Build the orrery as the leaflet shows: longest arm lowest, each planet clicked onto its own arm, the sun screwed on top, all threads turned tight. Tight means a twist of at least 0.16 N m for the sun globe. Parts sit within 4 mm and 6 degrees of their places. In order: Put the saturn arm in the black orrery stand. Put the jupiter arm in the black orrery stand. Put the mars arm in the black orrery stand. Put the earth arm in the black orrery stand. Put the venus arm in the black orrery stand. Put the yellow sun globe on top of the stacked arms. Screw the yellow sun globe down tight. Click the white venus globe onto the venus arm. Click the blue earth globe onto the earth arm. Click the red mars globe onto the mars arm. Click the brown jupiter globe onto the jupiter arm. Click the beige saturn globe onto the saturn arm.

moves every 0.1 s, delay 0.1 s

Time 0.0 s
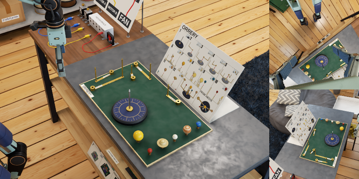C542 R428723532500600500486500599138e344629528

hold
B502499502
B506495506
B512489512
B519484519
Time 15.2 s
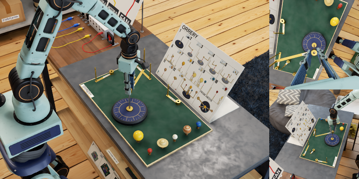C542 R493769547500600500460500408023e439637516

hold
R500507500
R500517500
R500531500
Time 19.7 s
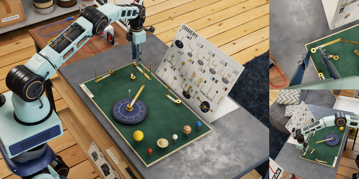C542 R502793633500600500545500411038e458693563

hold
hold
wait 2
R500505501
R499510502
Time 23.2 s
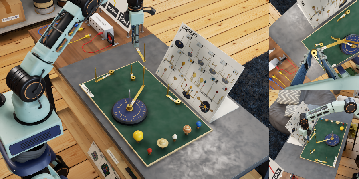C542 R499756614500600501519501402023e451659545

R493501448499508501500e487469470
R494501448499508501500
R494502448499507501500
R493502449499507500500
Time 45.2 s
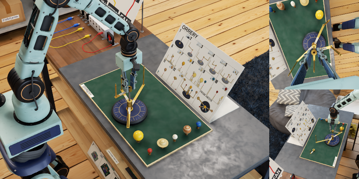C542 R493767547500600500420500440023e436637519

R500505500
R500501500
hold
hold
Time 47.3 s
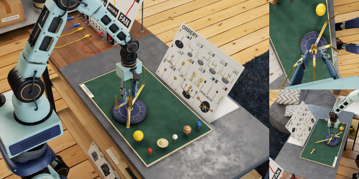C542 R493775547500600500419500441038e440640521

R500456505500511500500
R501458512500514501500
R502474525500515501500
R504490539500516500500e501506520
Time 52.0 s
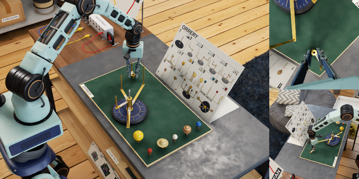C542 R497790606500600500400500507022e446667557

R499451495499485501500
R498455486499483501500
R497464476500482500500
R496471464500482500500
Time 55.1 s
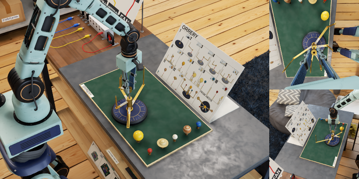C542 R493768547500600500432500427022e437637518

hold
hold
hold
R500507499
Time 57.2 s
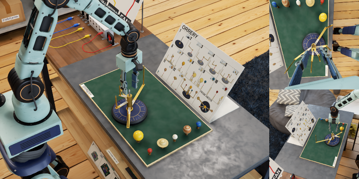C542 R494762541500600500427500432048e432634513

R510490450500507500504
R510494450499507501500
R510496450499507501504
R510505452499507500500
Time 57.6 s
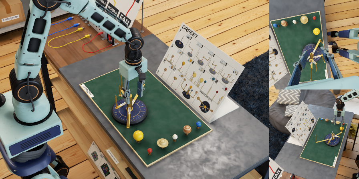C542 R498758520500600500420500440057e431633506

R508516458500506500500
R506532471
R503544486499501500500
R501547496
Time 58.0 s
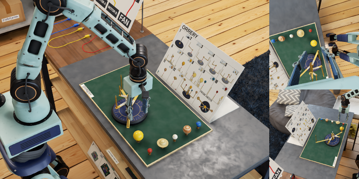C542 R502770504499600501416500446060e441637504

R500543500
R500533500
R500522500
R500510500500500499500
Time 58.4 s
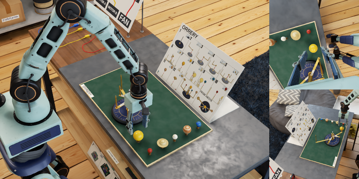C542 R502785504499600500416499446060e452643505

R499503501
hold
hold
hold
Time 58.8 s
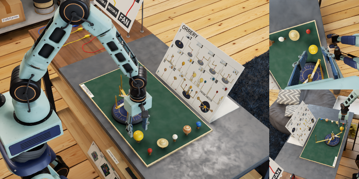C542 R502786504500600500416500446060e452643505

hold
hold
R501506500e504504504
R502512501
R502515501
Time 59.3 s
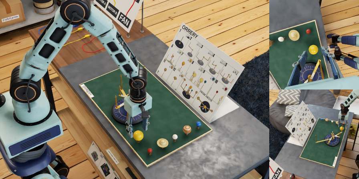C542 R502788504500600500416500446060e454645506

R502515500
R501514500
R500512500
hold
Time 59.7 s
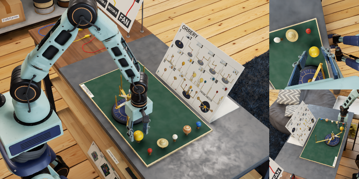C542 R502795504500600500416500446060e458649507

hold
R500500501
R500501501500500500460
R500500500500500500460
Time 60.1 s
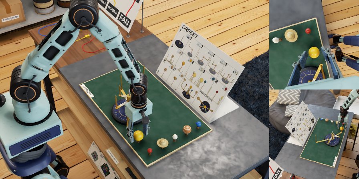C542 R502795505500600500416500446053e459649507

R500500500500500500460
R500500500500500500460
R500500500500500500490
R500500500500500500490
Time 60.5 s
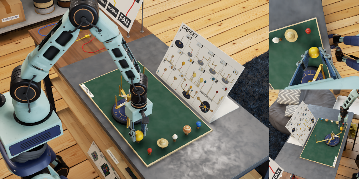C542 R502795505500600500416500446040e458649507

R500500500500500500490
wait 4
R500493500
R500485500
R500472500500497500500
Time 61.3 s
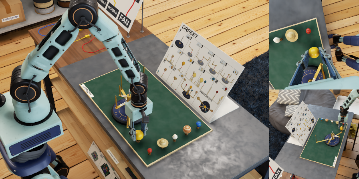C542 R502790505500600500416500445040e456647506

R500462500500492500500
R500453500500481500500
R499448502500471501500
R497452510500465501500
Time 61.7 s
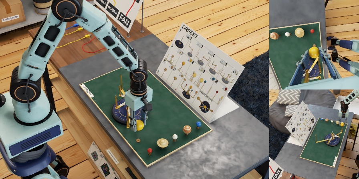C542 R502772505501600500433500425040e442638503

R494462521500464501500
R490474534500463501500
R486484544500463500500
R484492549500465500500
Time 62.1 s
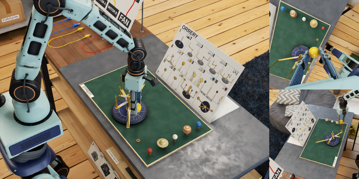C542 R497759521501600500489500401040e433633503

R483494552500466500500
R484496550500468501500
R486496545501471501500
R490497535501477500500
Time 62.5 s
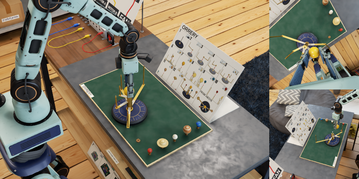C542 R491758541500600499535499406040e431633507

R493497523501485500500
R496499511501493501500
hold
R500500500
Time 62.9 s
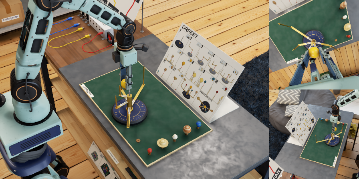C542 R489757545500600500544500410040e431633508

hold
hold
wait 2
R506502503
R511505505
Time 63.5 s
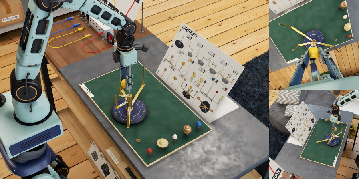C542 R490757546500600500543500410040e432634508

R510507504
R505508502500500499500
R502507501
R500508500
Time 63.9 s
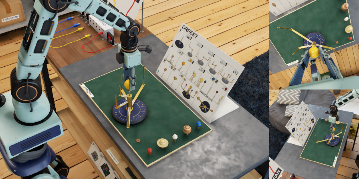C542 R493761547500600500543500410040e436635510

R500505500
R500502500
hold
hold
R500502500500525500500
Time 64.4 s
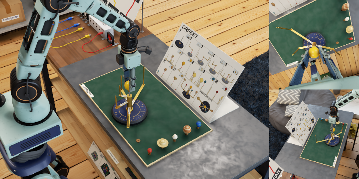C542 R493761547500600500543500410040e436636510

R500502500500550500500
R500502500500560500500
R500502500500560500500
R500502500500561500500
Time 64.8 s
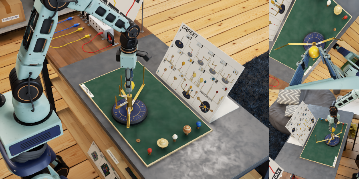C542 R493762547500600500455500411040e435636513

R500502500501561500500
R500501500501561500500
R500501500500560500500
R500501500500561500500
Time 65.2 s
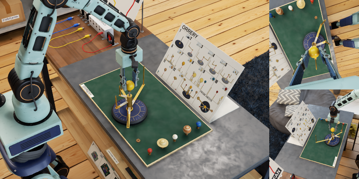C542 R493762547500600500405500470040e433636517

R500501500501560499500
R500501500500561499500
R500501500500560499500
R500501500500560499500
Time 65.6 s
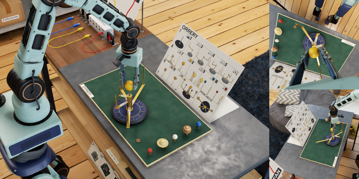C542 R493762547500600500417500555040e431636520

R500501500500560499500
R500501500500560499500e494501513
R500501500500561499500
R500501500500560499500
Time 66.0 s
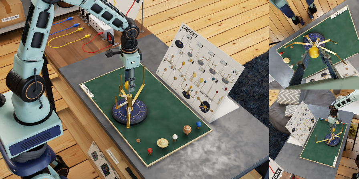C542 R493762547500600500492500600040e429636525

R500501500500560500500
R500501500500560500500
R500501500500559499500
R500501500500560499500
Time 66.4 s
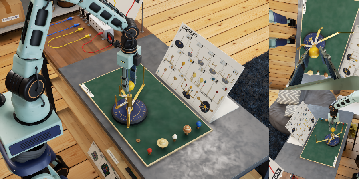C542 R493762547500600500572500569040e427637529

R500501500500560499500
R500501500500560499500
R500501500500560499500e491506518
R500501500500560499500
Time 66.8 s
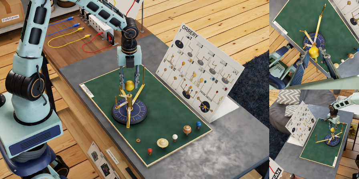C542 R493762547499600500599501485040e424639536

R500501500500559499500
R500501500500560499500
R500501500500556499500
R500500500500535499500
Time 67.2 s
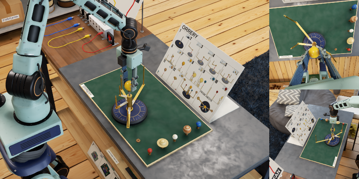C542 R493762547499600500553501415040e421642544

R500500500500513499500
hold
hold
R500500500500500499514
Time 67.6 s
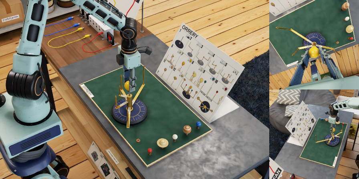C542 R493762547500600500542500409040e420643545

hold
hold
hold
R500501500500495500500
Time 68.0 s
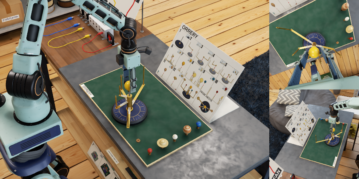C542 R493762547500600500542500409054e420643545

R500501500499475500500
R500500500499453500500
R501499500500442501500
R501500500500441501500
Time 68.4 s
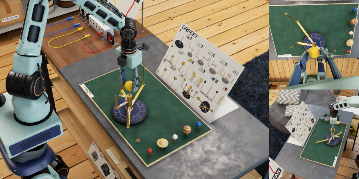C542 R493762547500600500591500458054e423640539

R500500500500440500500
R499500500500440500500
R500500499500441500500
R501500500500440500500
